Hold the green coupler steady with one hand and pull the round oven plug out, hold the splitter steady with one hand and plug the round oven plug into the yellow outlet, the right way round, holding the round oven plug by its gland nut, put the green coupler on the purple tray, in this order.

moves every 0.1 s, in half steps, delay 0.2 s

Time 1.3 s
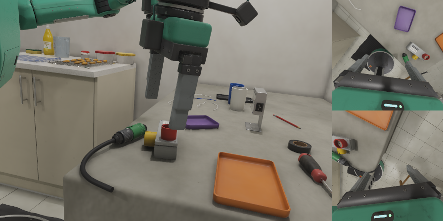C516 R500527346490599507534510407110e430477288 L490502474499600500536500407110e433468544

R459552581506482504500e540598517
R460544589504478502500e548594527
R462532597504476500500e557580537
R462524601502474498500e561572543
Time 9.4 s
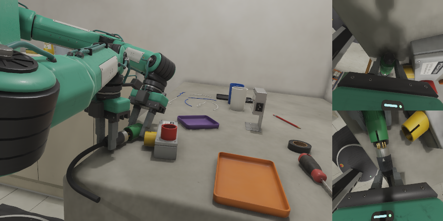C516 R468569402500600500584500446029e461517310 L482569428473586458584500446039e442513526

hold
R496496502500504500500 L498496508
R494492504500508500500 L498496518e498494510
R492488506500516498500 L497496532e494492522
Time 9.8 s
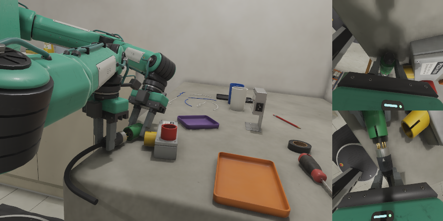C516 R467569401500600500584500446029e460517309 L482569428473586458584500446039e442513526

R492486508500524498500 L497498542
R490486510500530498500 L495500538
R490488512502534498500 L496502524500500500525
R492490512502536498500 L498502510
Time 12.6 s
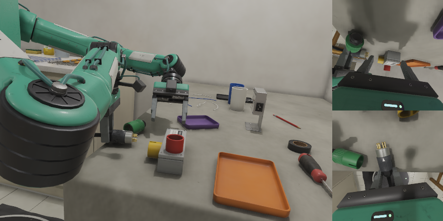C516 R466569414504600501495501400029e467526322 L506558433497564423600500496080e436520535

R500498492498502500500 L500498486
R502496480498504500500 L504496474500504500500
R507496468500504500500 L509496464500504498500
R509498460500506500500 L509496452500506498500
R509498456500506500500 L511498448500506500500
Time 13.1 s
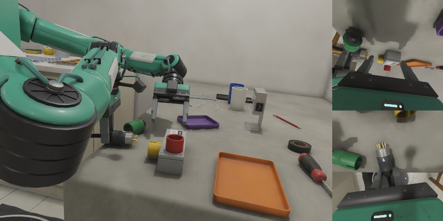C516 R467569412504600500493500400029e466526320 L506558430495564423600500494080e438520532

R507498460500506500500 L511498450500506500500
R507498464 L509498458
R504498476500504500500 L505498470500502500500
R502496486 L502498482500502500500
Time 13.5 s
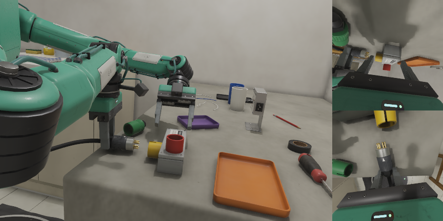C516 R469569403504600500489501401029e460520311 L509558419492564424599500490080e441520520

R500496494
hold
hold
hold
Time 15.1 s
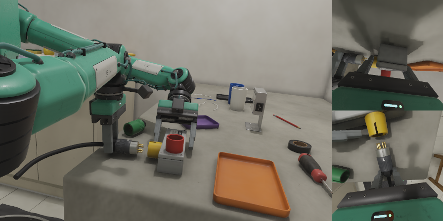C516 R472569399505600500488500401029e458518308 L509566405491564424599500489080e443523507

L496498502500500498460
L498498502500500500460
L498496502500500500490
L498496502500500500490
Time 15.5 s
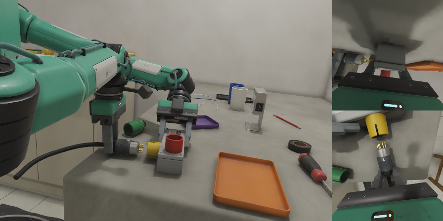C516 R472569399505600500488500401029e457518308 L509566405492564424599500489056e443523507

L498498502500500500490
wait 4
R502498500
R508498498502498502500
R516496498
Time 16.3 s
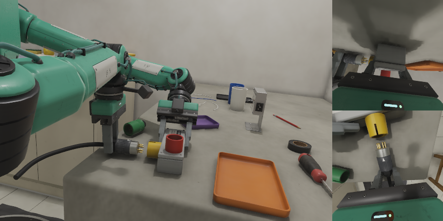C516 R472569399505600500488500401029e457518308 L509566405492564424599500489056e443523507

R520496496
R516496498
R512498500
R510498500
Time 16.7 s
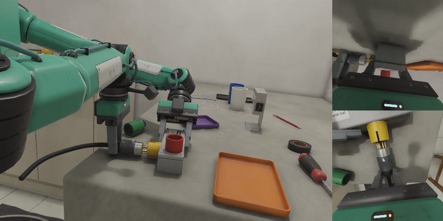C516 R475569398504600501489501401029e457517307 L509566405492564424599500489056e443523507

R512496500
R512496500 L496496502
R512498500 L492496502500502500500
R514498498 L490498502500504500500
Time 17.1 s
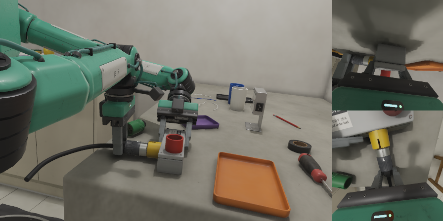C516 R478569398504600501489501401029e457517307 L509566405492564424599500489056e443523507

R514496498 L488498500500506500500
R516496498 L486498500500508502500
R518496498 L482498500500510502500
hold
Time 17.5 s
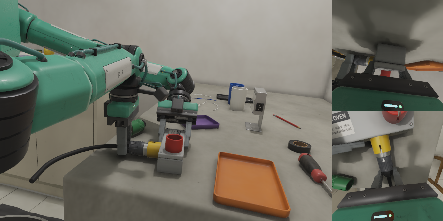C516 R480569398503600501490501401029e458517308 L509566405492564424599499489056e443523507

hold
hold
R514496498 L476498500500514502500
R518496498 L472498499
R522496496e504490500 L470498499502516502500
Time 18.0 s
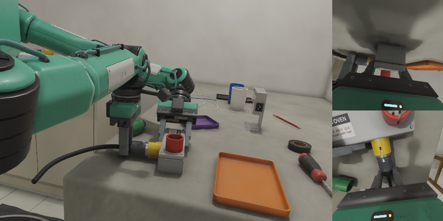C516 R481569398502600501490501400029e458517308 L509566405493564424599499489056e443523508

R524494496e504492502 L468498497502520504500
R526494496 L466500497
R524494496
L468500495
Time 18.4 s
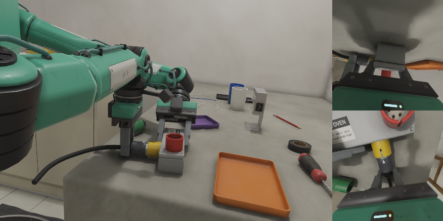C516 R482569398501600501491501400029e458516308 L509566406492564424599498488058e442523509

L472500495
R512496498 L482500494500510504500
R502496500 L492500492500504504500
R496496500 L502500492500498504500
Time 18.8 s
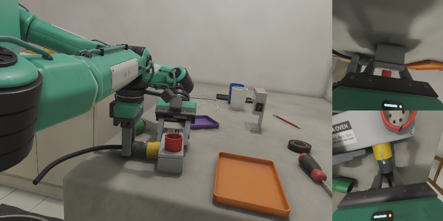C516 R483569398501600501491501400029e458516308 L508566406492564424599498488058e442523509

R492496500 L508498496500494504490
L508498500500496502490
L508498502500496500490
L506498502500496500490
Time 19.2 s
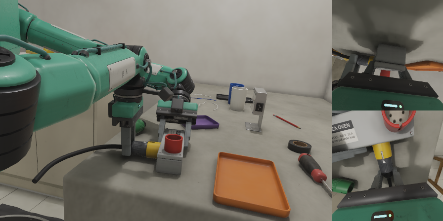C516 R483568397504600500489501401029e458516308 L509566405492564424599500489056e443523507

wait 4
R494498502 L502498502500498498500
R498498502502498500521 L500498502500498498524
R500498502 L498498502
L496498502500500500500
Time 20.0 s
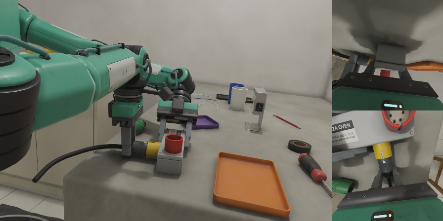C516 R483569397504600500489501401029e458516308 L509566405491564424599500489056e443523506

hold
hold
L498496500
L498496502
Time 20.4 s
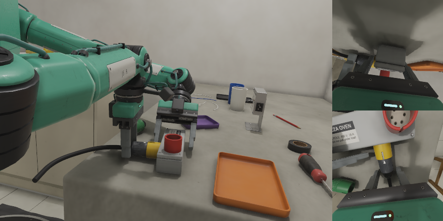C516 R484569398504600501490502401050e458516307 L509566405491564424599500489080e443523507

R496492500 L498492508
R492482500 L498486514
R488464500498500500500 L500476526
R486452496 L499466536502500498484
R484444482 L495458542506502498500
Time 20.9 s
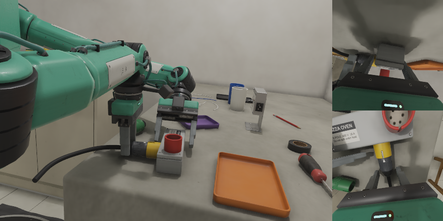C516 R483566397504600501490501401050e458515307 L510565407492564424599500489080e443523508

R481442462 L487454542512506496500
R479446436 L477454536520508492500
R478454416 L469460529528512491500e510434520
R478458406 L466470525532512489500e508430516
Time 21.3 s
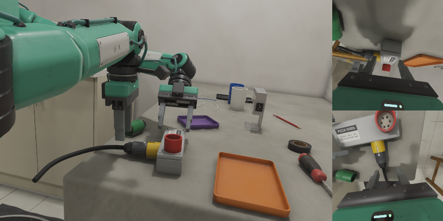C516 R480555392504600501490501401050e455510304 L509556415491569428599499487064e443517515

R480460402 L464476523532514489500
R482464410 L464486525534514489500
R483468422 L463494527534514489500
R489476446 L464498525534514489500
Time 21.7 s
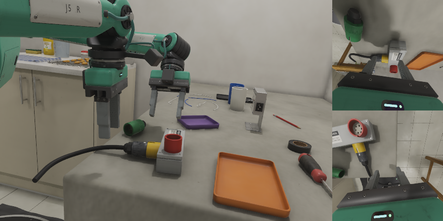C516 R476546372504600501490501401050e435494289 L502551420492584446597494477064e445503520

R493484466 L463498527534514489500
R496494484 L466496525534514489500
L466496525534512489500
R498498502 L464496523534512489500
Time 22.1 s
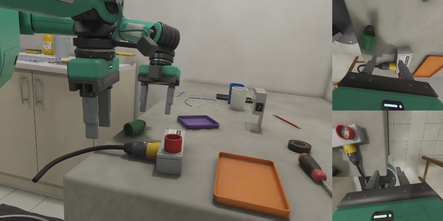C516 R474542361504600501489501401050e420482284 L495551426496595469594493466064e445492520

L464500525534514489500
L466506525534514489500
L466514525532514491500
L470520523530512491500
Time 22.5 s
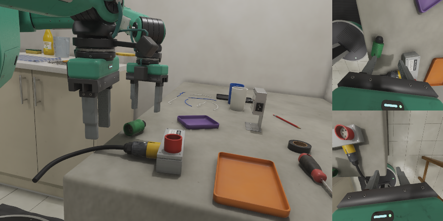C516 R474542361504600501489501401050e419482284 L488551431503600494589495455064e445482517

L474522520526510490500
R496498500 L480518516520506494500
L486510510512504496500
hold
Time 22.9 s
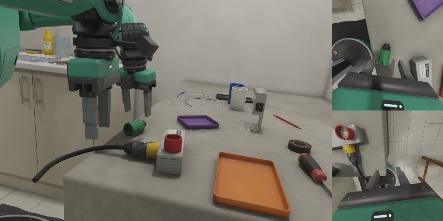C516 R474542361504600501489501401050e419482284 L482555435510599514585499447064e445476513

R498498502
hold
hold
L498504502
L498514504
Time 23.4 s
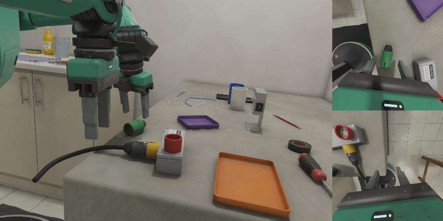C516 R474542361504600501489501401050e419482284 L481556436511598517584500446064e446475511

L498526506
L500536510
L502540510
L502538510
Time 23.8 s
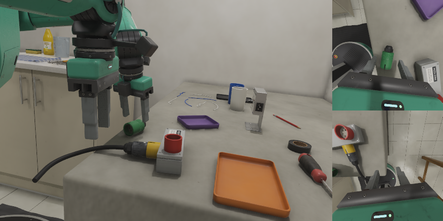C516 R474542361504600501489501401050e419482284 L481560437511598517584500446064e446477511

L500530508
L500518506
L498508502
hold
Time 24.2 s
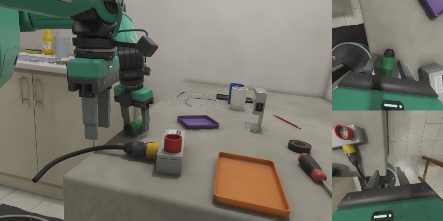C516 R474542361504600501489501401050e419482284 L482568439511598517584500446064e446481512

hold
L498498502500500500460
L498498502500500500460
L498498502500500500460
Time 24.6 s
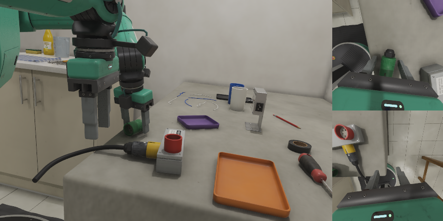C516 R474542361504600501489501401050e419482284 L482569439511598517584500446064e446482512

L498498502500500500460
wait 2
L500490502
L506482506
L516470512500502498500
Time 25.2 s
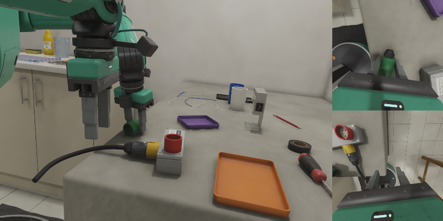C516 R474542361504600501489501401050e419482284 L482569439511598517584500446039e446482512

L526464516500504500500
L538462523500510500500
L547468531500516500500
L557478537500524498500
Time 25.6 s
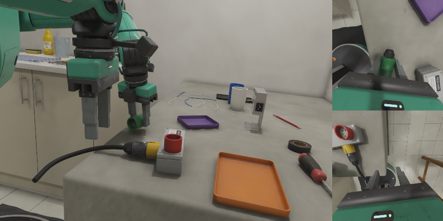C516 R474542361504600501489501401050e419482284 L487563441511598517583500445039e446479514

L563488539500530498500
L565494539500534500500
L567496541502534500500
L567494541500534498500
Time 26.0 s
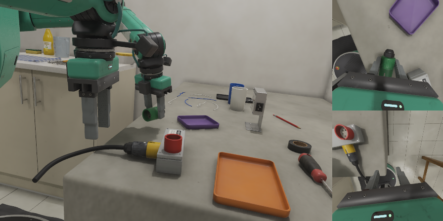C516 R474542361504600501489501401050e419482284 L498559448514598515573500432039e445479517

L567494541500534498500
L567496541500534498500
L565496541500534500500
L565496539500530500500
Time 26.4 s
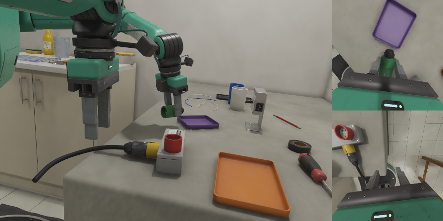C516 R474542361504600501489501401050e419482284 L512559456517598511554500416039e445482520

L561500539500524498500
L555502535502516498500
L547502531502508498500
L532502521
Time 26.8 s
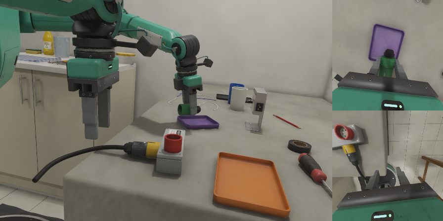C516 R474542361504600501489501401050e419482284 L527559464519598507535500406039e445486519

L518500514
L508498506
hold
hold
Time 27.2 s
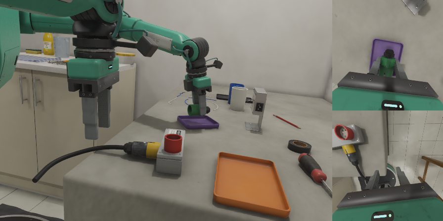C516 R474542361504600501489501401050e419482284 L535560469520598507532500405039e446489515

L496498502
hold
L496504502
L494512502
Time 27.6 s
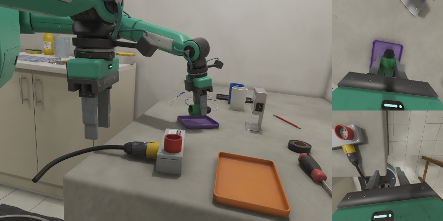C516 R474542361504600501489501401050e419482284 L535560469520598507532500405039e446490515

L490522504
L490526506
L492522504
L494514502
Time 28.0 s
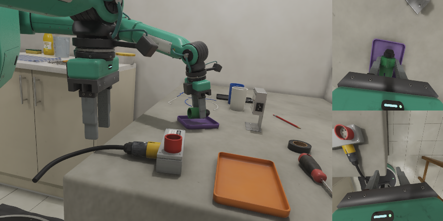C516 R474542361504600501489501401050e419482284 L534564470520598507532500405039e446491515

L496508500
L496504500
hold
L498500502500502500519
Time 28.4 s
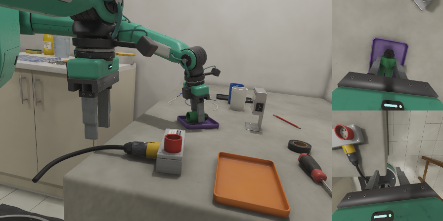C516 R474542361504600501489501401050e419482284 L534567470520598507532500405039e446493516

L498498502
hold
hold
hold
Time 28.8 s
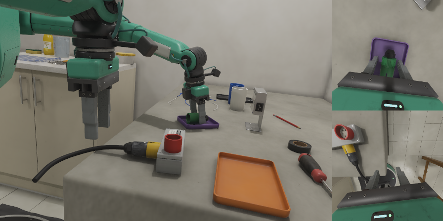C516 R474542361504600501489501401050e419482284 L534568470520598507531500405058e446493516

hold
L496490500
L492478500
L488458498
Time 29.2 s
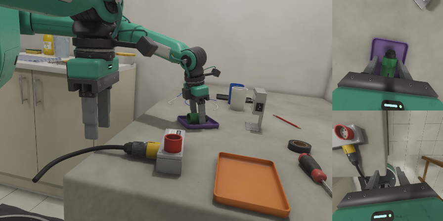C516 R474542361504600501489501401050e419482284 L534568470520598507531500405058e446493516

L486440498
L484424496
L480418496e494452510
L482422496e494450504
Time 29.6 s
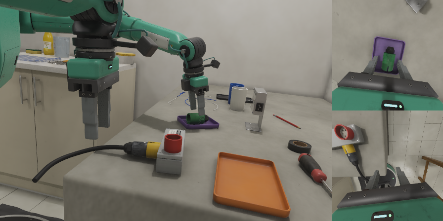C516 R474542361504600501489501401050e419482284 L532558469520598507531500405058e446488518

L484434496
L488452498
L490468500
hold
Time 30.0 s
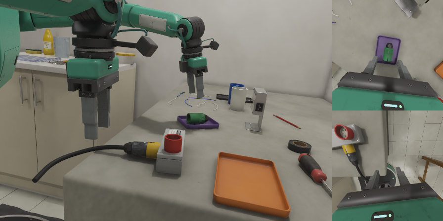C516 R474542361504600501489501401050e419482284 L529543468520598507531500405058e444478520

L496494502
hold
hold
hold
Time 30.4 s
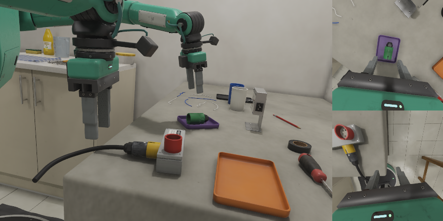C516 R474542361504600501489501401050e419482284 L528541468520598507531500405058e444476521

hold
hold
hold
hold
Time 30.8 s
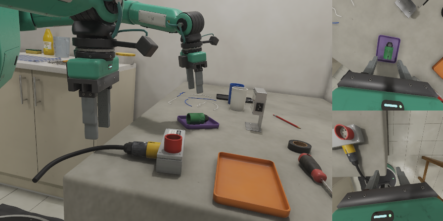C516 R474542361504600501489501401050e419482284 L528541468520598507531500405058e444476521

hold
hold
hold
hold
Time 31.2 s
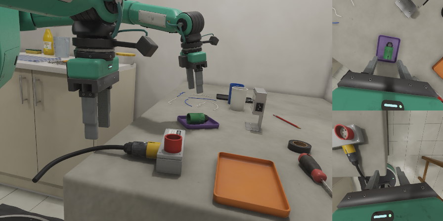C516 R474542361504600501489501401050e419482284 L528541468520598507531500405058e444476521

done
